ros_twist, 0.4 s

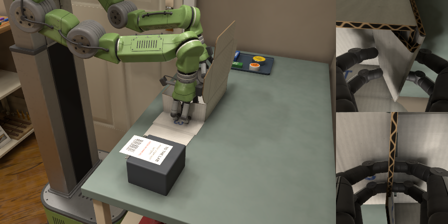R 502 -110 -3, -1 1 -100, 6 100 1, 0, tips 19 -8 127, 18 4 127, -18 3 127, -18 -10 126. L 522 106 28, 40 -8 -91, 7 100 -5, 34, tips 19 22 131, 18 -28 132, -18 -22 131, -18 21 128. Base. Camera 775 -932 597, -31 77 -55, 93 38 0

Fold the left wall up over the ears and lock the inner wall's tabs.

right_twist: {linear: {x: 0.000, y: 0.000, z: 0.000}, angular: {x: 0.00, y: 0.00, z: 0.00}}
right_gripper: {position: 0.000}
right_thumb: {thumb_x: 0.000, thumb_y: 0.000, thumb_z: 0.000}
right_index: {index_x: 0.000, index_y: 0.000, index_z: 0.000}
right_middle: {middle_x: 0.000, middle_y: 0.000, middle_z: 0.000}
right_ring: {ring_x: 0.000, ring_y: 0.000, ring_z: 0.000}
left_twist: {linear: {x: 0.000, y: 0.000, z: 0.000}, angular: {x: 0.00, y: 0.00, z: 0.00}}
left_gripper: {position: 0.017}
left_thumb: {thumb_x: 0.000, thumb_y: -0.005, thumb_z: -0.003}
left_index: {index_x: 0.000, index_y: 0.014, index_z: -0.001}
left_middle: {middle_x: 0.000, middle_y: 0.000, middle_z: 0.000}
left_ring: {ring_x: 0.000, ring_y: -0.003, ring_z: 0.003}
cmd_vel: {linear: {x: 0.000, y: 0.000}, angular: {z: 0.000}}
